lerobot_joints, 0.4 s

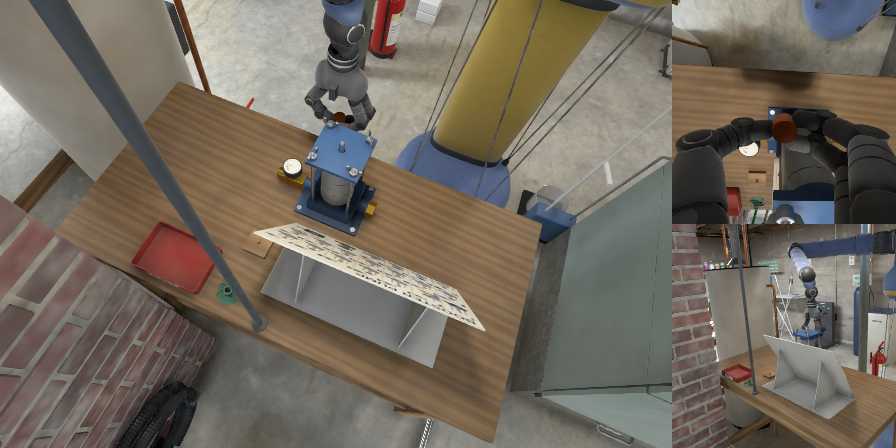R joints 94 65 -117 120 -67 -10 54, 583 -402 168, 2 3 -100, 2 100 3, 15, tips 0 -22 159, 15 19 161, -15 13 159. Torso joints 876. Base. Camera 1148 -216 900, -40 -11 -91, -39 92 6
{"j1.pos": 94.3, "j2.pos": 64.6, "j3.pos": -116.9, "j4.pos": 120.4, "j5.pos": -67.4, "j6.pos": -10.0, "j7.pos": 54.2, "grip.pos": 10, "thumb_x.pos": 0.0, "thumb_y.pos": -21.7, "thumb_z.pos": 158.6, "index_x.pos": 15.2, "index_y.pos": 18.7, "index_z.pos": 160.5, "middle_x.pos": -15.2, "middle_y.pos": 12.8, "middle_z.pos": 159.3, "t1.pos": 876.5, "forward.pos": 0.0, "left.pos": 0.0, "turn_left.pos": 0.0}

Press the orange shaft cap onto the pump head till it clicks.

{"j1.pos": 101.4, "j2.pos": 63.6, "j3.pos": -113.6, "j4.pos": 120.8, "j5.pos": -74.0, "j6.pos": -1.6, "j7.pos": 56.8, "grip.pos": 0, "thumb_x.pos": 0.0, "thumb_y.pos": -10.3, "thumb_z.pos": 152.6, "index_x.pos": 15.2, "index_y.pos": 7.2, "index_z.pos": 155.0, "middle_x.pos": -15.2, "middle_y.pos": 5.7, "middle_z.pos": 155.9, "t1.pos": 877.4, "forward.pos": 0.0, "left.pos": 0.0, "turn_left.pos": 0.0}
